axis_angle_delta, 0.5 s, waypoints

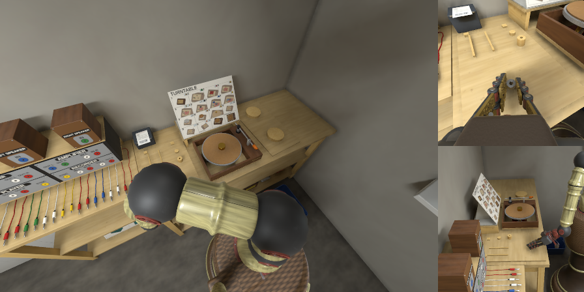R 478 278 39, 71 -27 -65, -35 -94 1, 22. Base. Camera 43 167 899, 54 -25 -80, -41 -91 0

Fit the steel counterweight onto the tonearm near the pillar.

position: 0.1 -0.2 0.0; rotation: -0.30 -0.70 -0.65 0.6; gripper: 1.2
base: 0.0 0.0 0.0
